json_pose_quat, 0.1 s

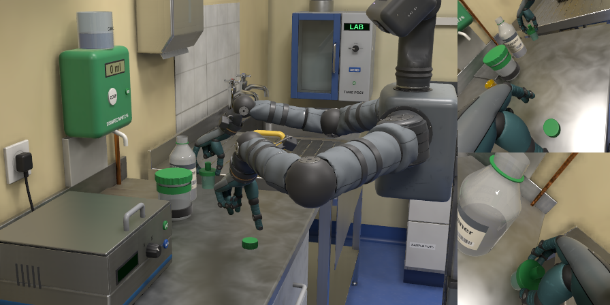R 612 -282 53, 1 -1 -100, 100 -9 2, 45, tips 15 17 124, 25 76 125, 5 77 125, -10 43 56, -22 42 51. L 387 109 76, -12 -13 -98, -71 70 -1, 96, tips 15 10 124, 24 -104 125, 6 -104 125, -10 -41 66, -21 -39 60. Camera 36 1366 568, 29 -92 -26, -96 -30 -1
{"right": {"position": [0.612, -0.282, 0.053], "rotation": [0.008, 0.737, 0.676, 0.003], "gripper": 0.045, "thumb": [0.015, 0.017, 0.124], "index": [0.025, 0.076, 0.125], "middle": [0.005, 0.077, 0.125], "ring": [-0.010, 0.043, 0.056], "little": [-0.022, 0.042, 0.051]}, "left": {"position": [0.387, 0.109, 0.076], "rotation": [0.080, 0.382, -0.920, 0.036], "gripper": 0.096, "thumb": [0.015, 0.010, 0.124], "index": [0.024, -0.104, 0.125], "middle": [0.006, -0.104, 0.125], "ring": [-0.010, -0.041, 0.066], "little": [-0.021, -0.039, 0.060]}}

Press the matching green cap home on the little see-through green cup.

{"right": {"position": [0.610, -0.282, 0.041], "rotation": [0.004, 0.737, 0.676, -0.004], "gripper": 0.031, "thumb": [0.019, 0.054, 0.113], "index": [0.022, 0.059, 0.121], "middle": [0.005, 0.060, 0.119], "little": [-0.021, 0.041, 0.051]}, "left": {"position": [0.388, 0.109, 0.076], "rotation": [0.080, 0.383, -0.920, 0.035], "middle": [0.006, -0.105, 0.125], "ring": [-0.010, -0.041, 0.065]}}
